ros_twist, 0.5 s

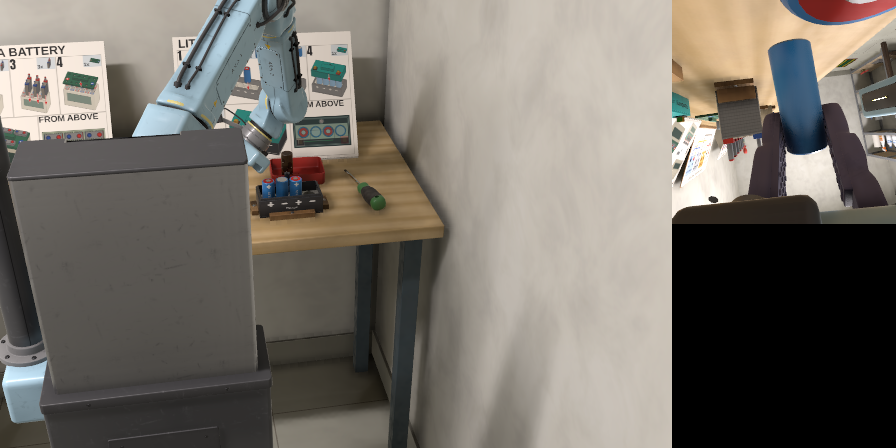R 457 -124 89, -23 69 -69, -95 -31 1, 24. Camera -1031 -73 835, 85 -16 -50, -18 -98 1

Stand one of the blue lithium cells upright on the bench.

twist: {linear: {x: -0.051, y: -0.004, z: -0.019}, angular: {x: -1.00, y: 0.01, z: -1.09}}
gripper: {position: 0.011}
